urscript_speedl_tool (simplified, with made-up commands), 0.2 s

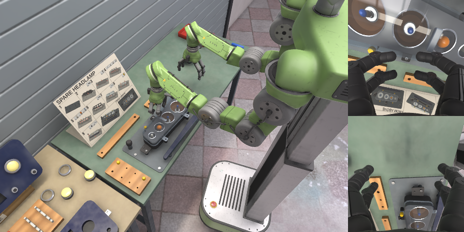R 98 958 1055, 0 100 0, 83 0 -56, 114, tips 18 -65 147, 18 65 147, -18 65 147, -18 -65 147. L -74 988 808, -1 100 0, -30 0 -96, 30, tips 19 23 131, 18 -23 131, -18 -23 131, -18 23 130. Base. Camera 1094, 0 79 61, 100 0 0

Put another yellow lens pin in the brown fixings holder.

right: speedl(in_tool([0.000, 0.000, 0.000, 0.00, 0.00, 0.00]), a=5)
right: rq_move(25)
right: set_thumb([0.000, 0.000, 0.000])
right: set_index([0.000, 0.000, 0.000])
right: set_middle([0.000, 0.000, 0.000])
right: set_ring([0.000, 0.000, 0.000])
left: speedl(in_tool([-0.032, -0.204, 0.002, 0.00, 0.06, 0.64]), a=5)
left: rq_move(195)
left: set_thumb([0.000, 0.000, 0.000])
left: set_index([0.000, 0.000, 0.000])
left: set_middle([0.000, 0.000, 0.000])
left: set_ring([0.000, 0.000, 0.000])
set_base([0.000, 0.000, 0.00])
